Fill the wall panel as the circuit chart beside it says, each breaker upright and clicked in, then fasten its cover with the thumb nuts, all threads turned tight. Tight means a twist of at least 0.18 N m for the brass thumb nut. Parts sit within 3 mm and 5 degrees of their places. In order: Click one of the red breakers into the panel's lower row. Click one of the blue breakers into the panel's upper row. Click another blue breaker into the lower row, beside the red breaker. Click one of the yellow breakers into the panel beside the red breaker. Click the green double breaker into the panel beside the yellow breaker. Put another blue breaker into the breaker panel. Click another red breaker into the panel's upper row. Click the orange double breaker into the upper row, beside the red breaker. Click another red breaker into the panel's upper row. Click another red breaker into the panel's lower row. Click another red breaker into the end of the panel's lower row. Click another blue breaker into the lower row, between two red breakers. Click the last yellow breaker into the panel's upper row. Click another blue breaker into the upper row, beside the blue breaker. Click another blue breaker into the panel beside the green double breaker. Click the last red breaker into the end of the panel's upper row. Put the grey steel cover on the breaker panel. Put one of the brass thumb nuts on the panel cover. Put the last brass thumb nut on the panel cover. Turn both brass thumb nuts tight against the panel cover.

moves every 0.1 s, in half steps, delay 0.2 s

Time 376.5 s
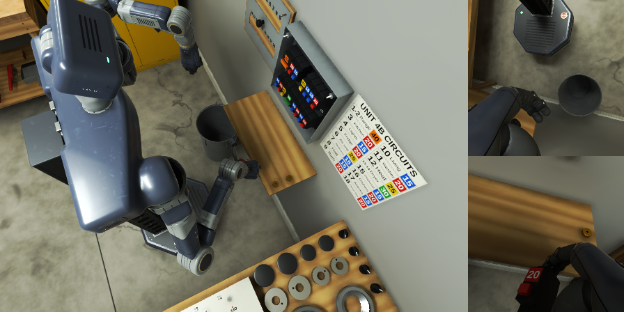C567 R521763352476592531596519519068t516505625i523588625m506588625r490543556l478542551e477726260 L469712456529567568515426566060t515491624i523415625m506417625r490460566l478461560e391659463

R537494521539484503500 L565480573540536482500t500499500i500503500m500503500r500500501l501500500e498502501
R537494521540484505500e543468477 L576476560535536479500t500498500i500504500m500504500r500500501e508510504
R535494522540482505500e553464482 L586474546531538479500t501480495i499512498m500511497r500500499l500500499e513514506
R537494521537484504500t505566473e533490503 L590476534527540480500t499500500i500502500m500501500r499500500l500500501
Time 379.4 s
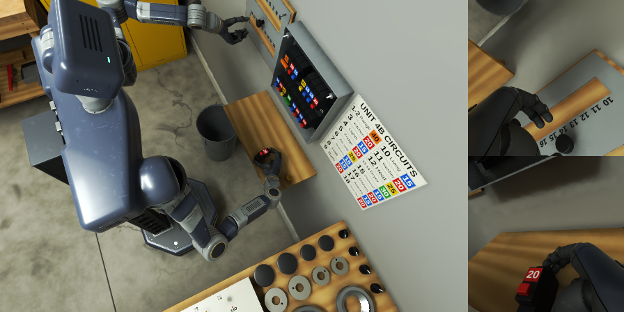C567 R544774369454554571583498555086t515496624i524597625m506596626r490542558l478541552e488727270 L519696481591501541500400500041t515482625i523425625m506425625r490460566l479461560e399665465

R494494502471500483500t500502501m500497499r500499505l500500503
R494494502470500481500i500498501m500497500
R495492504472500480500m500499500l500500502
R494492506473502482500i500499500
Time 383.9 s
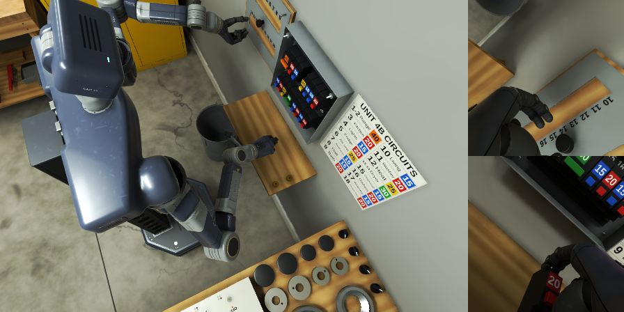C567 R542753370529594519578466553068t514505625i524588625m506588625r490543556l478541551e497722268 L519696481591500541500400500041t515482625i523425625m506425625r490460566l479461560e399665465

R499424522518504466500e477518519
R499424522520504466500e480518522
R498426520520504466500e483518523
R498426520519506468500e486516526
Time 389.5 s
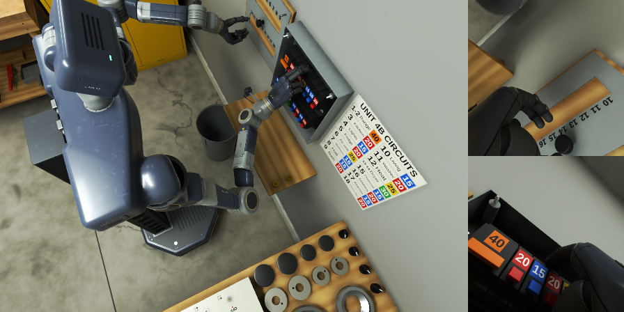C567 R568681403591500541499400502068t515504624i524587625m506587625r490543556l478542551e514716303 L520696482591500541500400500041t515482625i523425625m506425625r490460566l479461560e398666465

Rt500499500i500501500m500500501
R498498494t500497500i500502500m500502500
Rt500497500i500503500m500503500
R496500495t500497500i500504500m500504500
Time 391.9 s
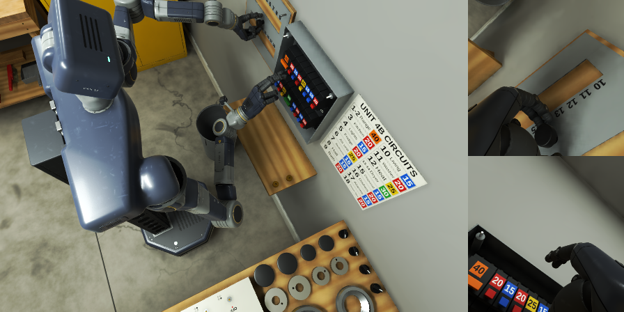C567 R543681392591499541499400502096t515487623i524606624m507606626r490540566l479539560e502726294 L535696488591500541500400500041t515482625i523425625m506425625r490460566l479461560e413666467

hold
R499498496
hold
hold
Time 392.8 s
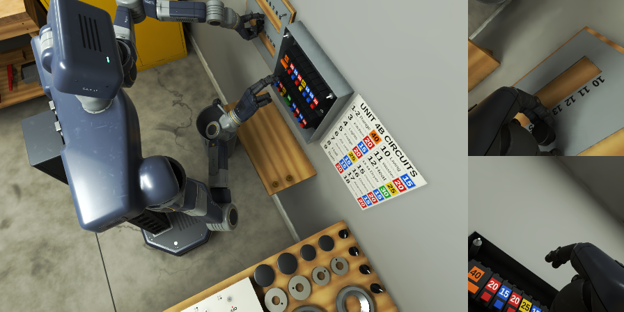C567 R538681390591499541498400502096t515487623i524606624m507606626r490540566l479539560e498728292 L536696488591499541499400500025t515474625i523433625m506434625r490460566l479461560e415666467

Lt507455473i497522490m499521488l501500497
Lt508451467i497527488m499524486r500500497
Lt508454467m499525486r500500497l501499497
Lt509453466i497527488m500527485r500500497
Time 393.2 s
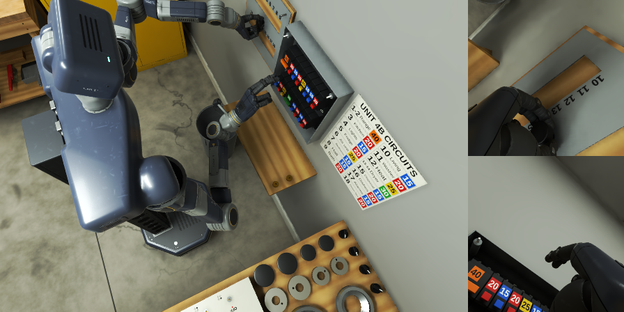C567 R539681390591499541498400502096t515487623i524606624m507606626r490540566l479539560e498728292 L536696488591499541499400499011t515464622i523439623m505437623r490460564l479461558e415666467

Lt509454467r500500497l501499498
Lt509455469i499525489m500526486r500500497l500500498
Lt507459473i498522490m500524487l500500498
Lt505463479i498519492m500520490r500499497l500500498
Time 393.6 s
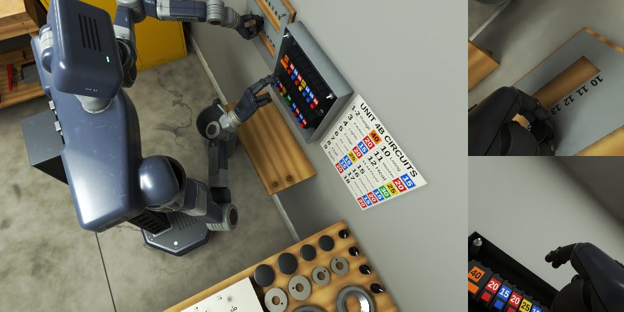C567 R539681390591499541498400502096t515487623i524606624m507606626r490540566l479539560e498728292 L536696488591500542500400499010t515463622i522439624m505437624r490460561l479460555e415665467

Lt505467483i499517494m500518492l500499498
Lt505469484i500516494m500517492
Lt503470486i499515495m498516493r500499499
Lt502472487i498514496l500499499
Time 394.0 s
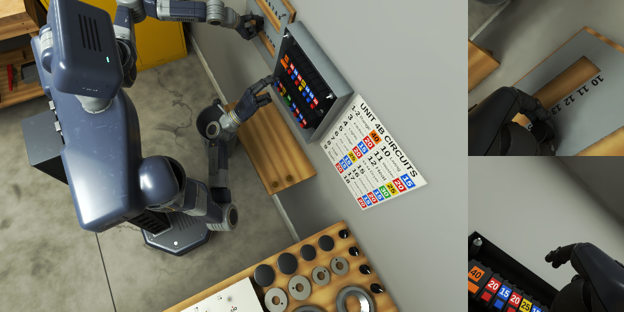C567 R539681390591499541498400502096t515487623i524606624m507606626r490540566l479539560e498728292 L536696488591500541500400500011t516464622i523439624m507437624r490459557l479460552e415666467

Lt502473488r499499499
Li497513496r499499499
Ll502503503
Lt503472487
Ll502503503
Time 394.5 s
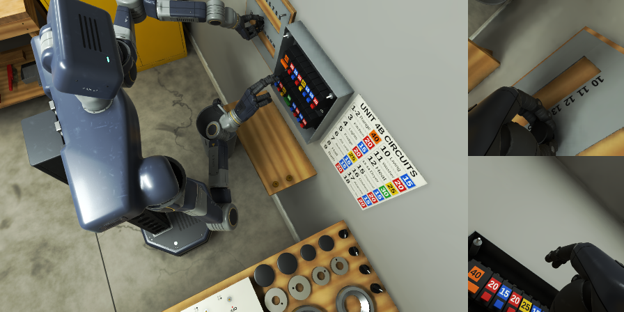C567 R539681390591499541498400502096t515487623i524606624m507606626r490540566l479539560e498728292 L536696488591500542500400500011t515465622i523440624m505438624r490458556l478458551e415666467

hold
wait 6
R505512490498500507500t500508502i500487502m500492500
R510528480496502514500t500512502i500484502m500489500
R517546469493504522500t500511501i500485501m500489500
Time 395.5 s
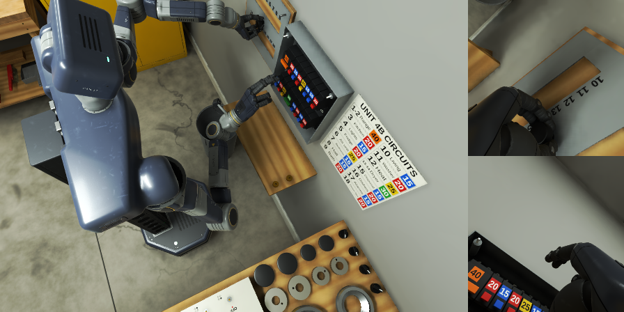C567 R539681390591499541498400502096t515487623i524606624m507606626r490540566l479539560e498728292 L536696488591500542500400500011t515465622i523440624m504438624r490458557l480462554e415666467

R525562462490504531500t500511500i500490500m500489500
R529570456489504536500t500510500i500490500m500489500e455512463
R529572454489504536500t500511500i500490500m500488500e465504461
R529572454487504536500t500511500i500490500m500488500
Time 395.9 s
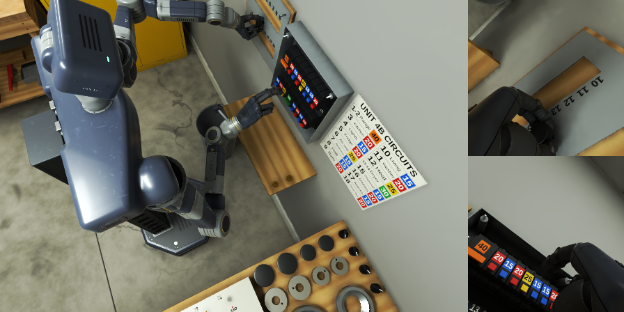C567 R543692384591517539515401507076t515500625i524589626m507593626r490540566l479539560e490731286 L536696488591500542500400500011t515465622i523440624m504438624r490458557l480462554e415666467

R529572456487504536500t500510500i500496500m500488500
R529572456487504536500t500510500i500495500m500494500
R531572455487504536500t500499500m500499500
R531572455489504536500t501514497i499489498m499492497r500500499l500500499
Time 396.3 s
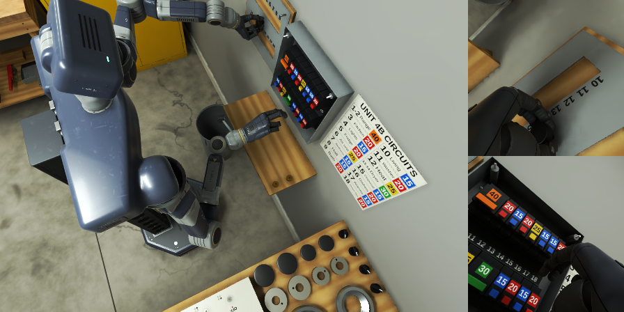C567 R549709375583544534541410515050t515513625i524577626m507578626r490540566l479539560e484731278 L536696488591500542500400500011t515465622i523440624m504438624r490458557l480462554e415666467

R529574456489504536500t500502500i500499500m500498500r500499500l500501500
R530574458487504536500t501515497i499493498m500493498r500500499l500500499
R532572457487506536500t500496501i501504501m500503501r500500501l500500501
R533574455487506536500
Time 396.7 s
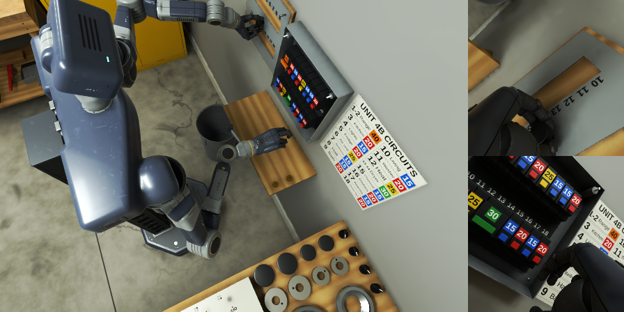C567 R555726365569567526564426521032t515523624i523570625m506571624r490540566l479539559e483729271 L536696488591500542500400500011t515465622i523440624m504438624r490458557l480462554e415666467

R531574455487504536500t499493501
R532574457489504536500i500502500e535480484
R532574459489504536500l500500499
R532574457487504536500
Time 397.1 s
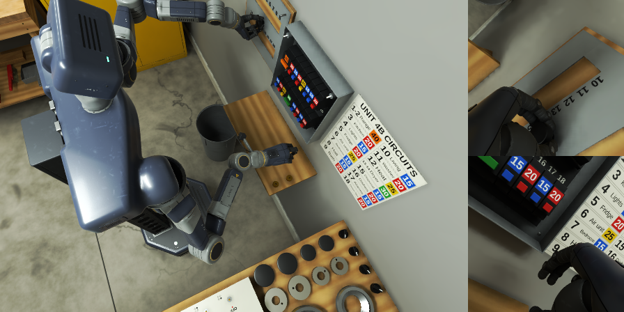C567 R562744356549586516582449524038t515520624i524573626m506574625r490540566l479539560e486727268 L536696488591500542500400500011t515465622i523440624m504438624r490458557l480462554e415666467

R529570460488504534500
R523554469492504526500
R516536478495502517500
R507516489499502509500 L499494496
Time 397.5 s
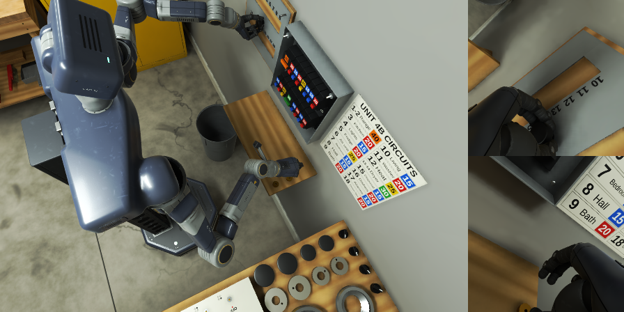C567 R568761347525597507593474525039t515520624i524574626m506574625r490540567l478539559e494722266 L536696488591500542500400500011t515465622i523440624m504438624r490458557l480462554e415666467

R501502496499500503500e510492499 L498490494
R497500499e508494499 L493488492
L483490489
L471490483
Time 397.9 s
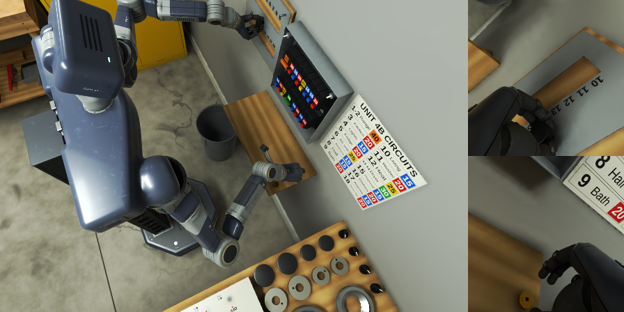C567 R570766344516599504595483525039t515520624i524574626m506574625r490540567l478539559e497720265 L536696488591500542501400500011t515464622i523439624m504438624r490458557l480462554e415665467

L461490480
L464492481
L468492481l500500501e476494498
L456492477
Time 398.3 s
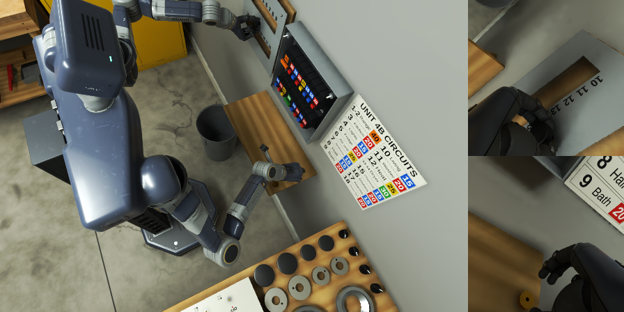C567 R570766344517599504595483525039t515520624i524574626m506574625r490540567l478539559e498720265 L531695486591501541501400500011t515464622i523439624m504437624r490458557l480462554e409665467

L439492470
L430494463
L432494458
L454496446
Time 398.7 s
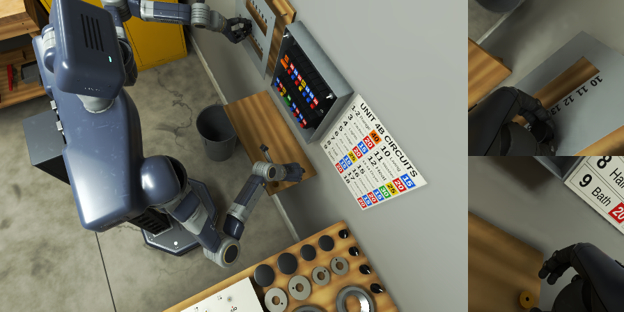C567 R570766344517599504595483525039t515520624i524574626m506574625r490540567l478539559e498720265 L521695481591500541500400500011t515464622i523439624m504437624r490458556l479462555e400664466

L483496432
L515496416
L537496407
L544498402500500500500
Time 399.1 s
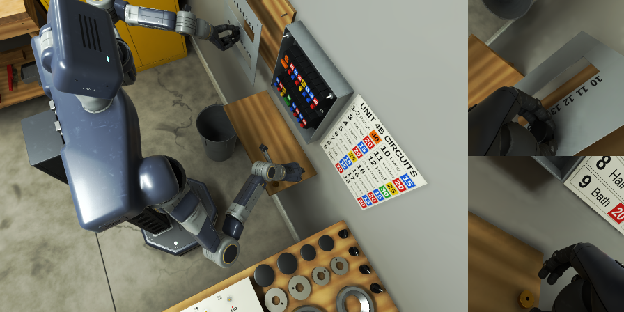C567 R570765344517599504595483525039t515520624i524574626m506574625r490540567l478539559e498720265 L511694470591500541500400500011t515464622i523439624m504437624r490458556l479462555e392666464

L542496403
L540494401
L540494401
R497498497 L542496403
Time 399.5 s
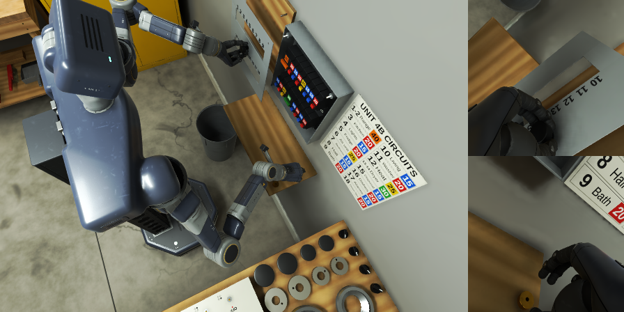C567 R570766344517599504595483525039t515520624i524574626m506574625r490540567l478539559e498720265 L520695450591500542500400500011t515464622i523439624m504437624r490458556l479462555e412668467

L543496405
L542496403
L541498403
L541498403
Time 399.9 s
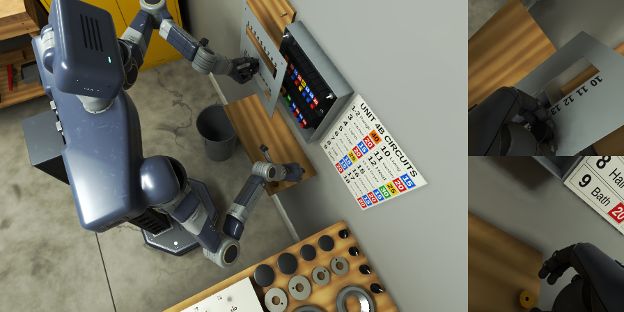C567 R570766344517599504595483525039t515520624i524574626m506574625r490540567l478539559e498720265 L529694428591500542500400500011t515464622i523439624m504437624r490458556l479462555e438669463

L539496404501502497500
L536496409
L532496417
L525496438
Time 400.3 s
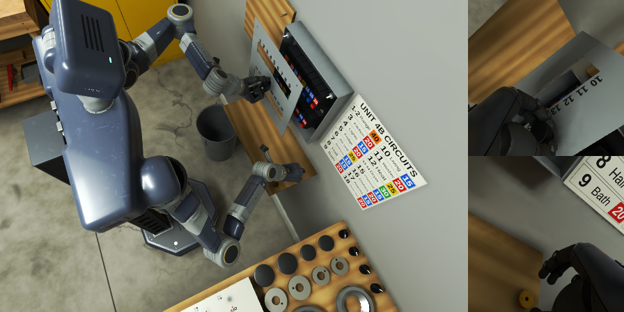C567 R570766344517599504595483525039t515520624i524574626m506574625r490540567l478539559e498720265 L539695407591500541500400500011t515464622i523439624m504437624r490458556l479462555e462669451

L515496463
L503494484
hold
hold
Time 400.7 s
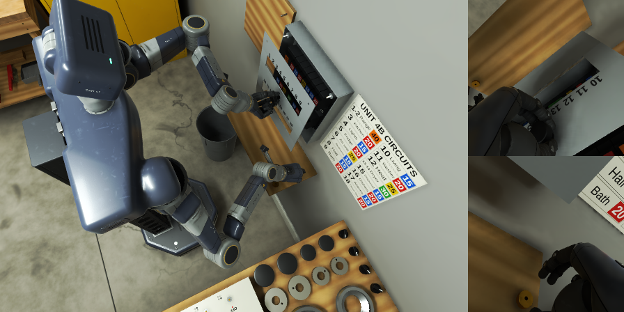C567 R570766344517599504595483525039t515520624i524574626m506574625r490540567l478539559e497720265 L546695393591500541500400500011t515464622i523439624m504437624r490458556l479462555e473670439

hold
L498496501500500500500
hold
L496496499
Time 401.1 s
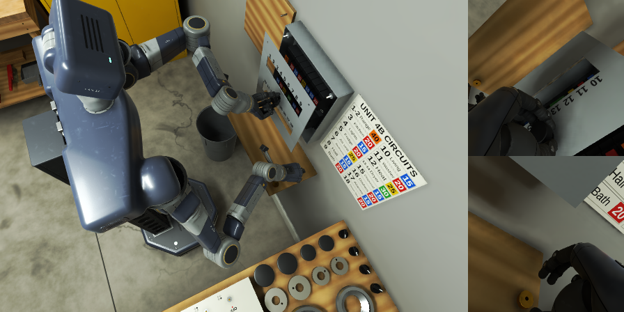C567 R570766344517599504595483525039t515520624i524574626m506574625r490540567l478539559e497720265 L546695393591500541500400500011t515464622i523439624m504437624r490458556l479462555e474669439

R496498501
R494498502
hold
hold
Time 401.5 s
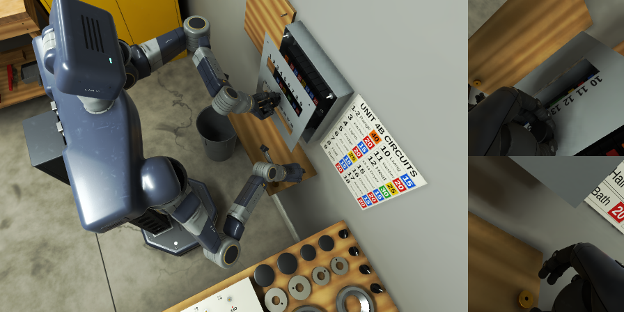C567 R570766344517599504595483525039t515520624i524574626m506574625r490540567l478539559e498720265 L546695393591500541500400500011t515464622i523439624m504437624r490458556l479462555e474669439

hold
L503498503
L511498509
L522498516500498500500
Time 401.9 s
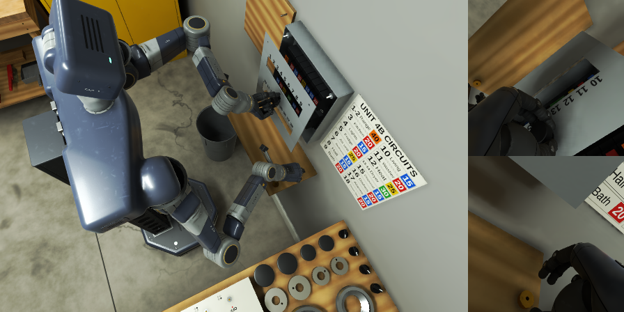C567 R570766344517599504595483525039t515520624i524574626m506574625r490540567l478539559e497720265 L546695393591500541500400500011t515464622i523439624m504437624r490458556l479462555e474669439

L530498519
L532498519
L530498519502500499500
L522498516503500501500
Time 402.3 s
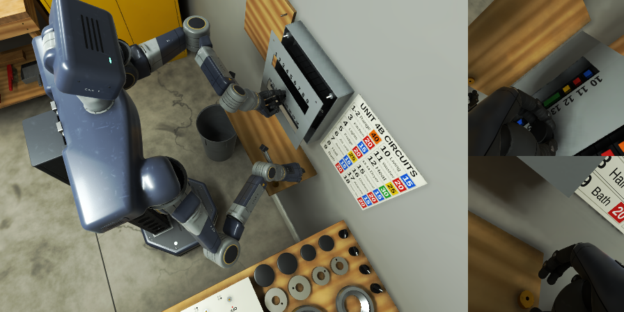C567 R570766344517599504595483525039t515520624i524574626m506574625r490540567l478539559e497720265 L552695396591501542501400500011t515464622i523439624m504437624r490458556l479462555e474670439

L513498508
L503496503
hold
hold
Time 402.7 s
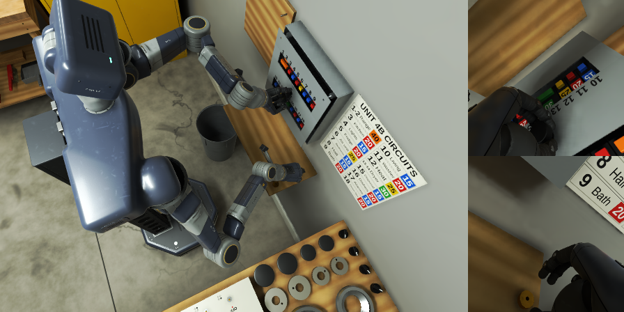C567 R570766344517599504595483525039t515520624i524574626m506574625r490540567l478539559e497720265 L557696399591501542502400499011t515464622i523439624m504437624r490458556l479462555e474669439

hold
hold
L494494502
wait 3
L498496501499498498500
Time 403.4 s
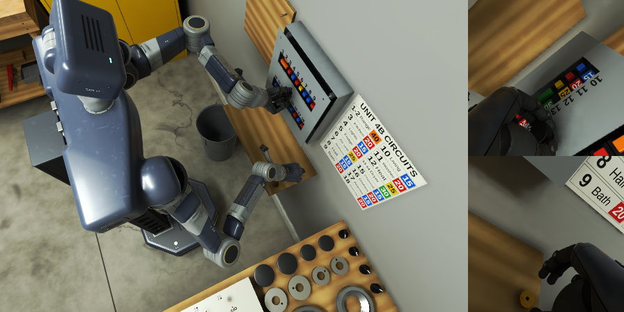C567 R570766344517599504595483525039t515520624i524574626m506574625r490540567l478539559e497720265 L557696399591501542502400499011t515464622i523439624m504437624r490458556l479462555e474669439

L501496502497498499500
L503496501
L505496502
L506494504
L508494506
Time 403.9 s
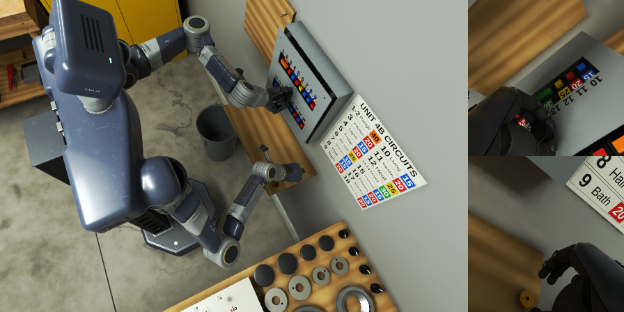C567 R570766344517599504595483525039t515520624i524574626m506574625r490540567l478539559e497720265 L558696400590501543502400500011t515464622i523439624m504437624r490458556l479462555e474670439

L511496507
L511496507
L511496507
L508494506
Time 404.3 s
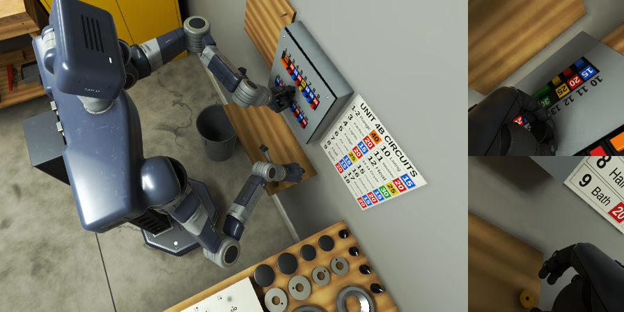C567 R570766344517599504595483525039t515520624i524574626m506574625r490540567l478539559e497720265 L561696401590501543502400500011t515464622i523439624m504437624r490458556l479462555e474669438

L503494503
hold
hold
hold
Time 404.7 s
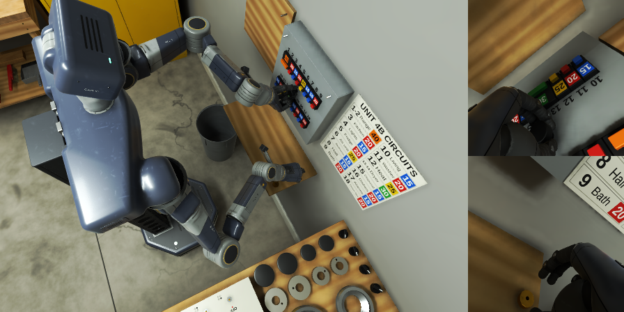C567 R570766344517599504595483525039t515520624i524574626m506574625r490540567l478539559e497720265 L562696402590501543502400500011t515464622i523438624m504437624r490458556l479462555e474670438

R505518502498500511500 L499498503500500500500t501486495i499507498m500508497
R511536502493500523500 Lt500499500i500501500m500501500
R514542504494500525500 L498500501t500502500i500499500m500499500
R510540505495502521500 L496500499t500503500i500497500m500497500
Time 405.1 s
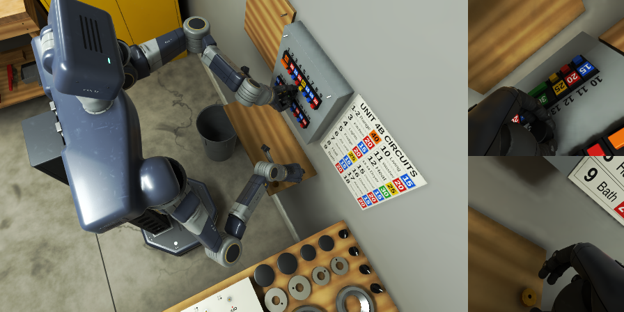C567 R570769344510599503596489525039t515520624i524574626m506574625r490540567l478539559e499719266 L562696402591502543502400500011t515464622i523438624m504437624r490458556l479462555e474670438

R503530503 L496502499t500504500i500497500m500497500
R498520501500500500500 L495504498t500511501i500492500m500492500r500501502l500500501
R496512499e497502499 L495504498t500516502i500488501m501489501r500501504l500500502
R497504499501500497500e502498499 L494506496m502491501r500501503
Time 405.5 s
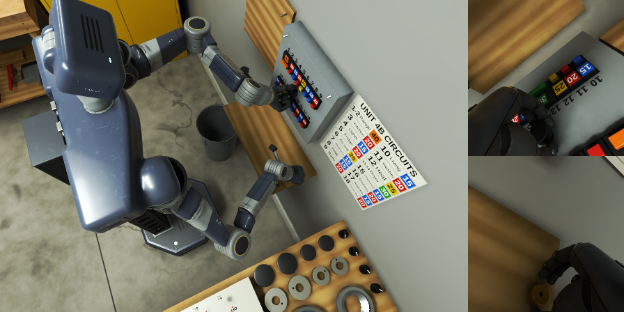C567 R572777345498600499597502524039t515520624i524574626m506574625r490540567l478539559e506717271 L562696402590501543501400500018t515467622i523435624m504434624r490458556l479462555e474670438

L492506494t500507501i500497501m502498501r500501506l501500502
L485502494t500501500i500501500
L474500492r500501505l501500501
L463500485r500500502l500499501e500496500
